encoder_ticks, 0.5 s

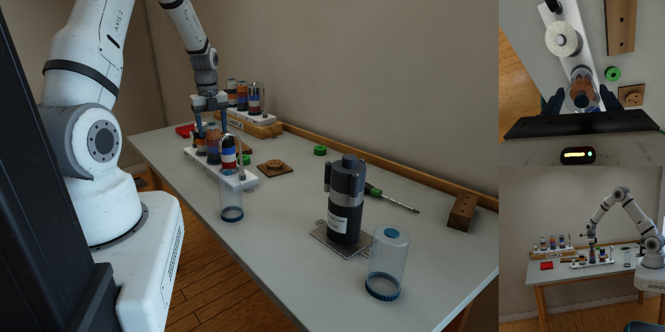R joints 20 34 106 0 40 144, 553 -176 134, 0 0 -100, 28 -96 0, 68. Torso joints 537. Base. Camera -412 -259 465, 90 -3 -44, -6 -100 -6
2272,2438,3250,2048,2506,3686,68,537,0,0,2048

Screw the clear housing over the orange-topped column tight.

2272,2438,3250,2050,2508,2978,68,537,0,0,2048
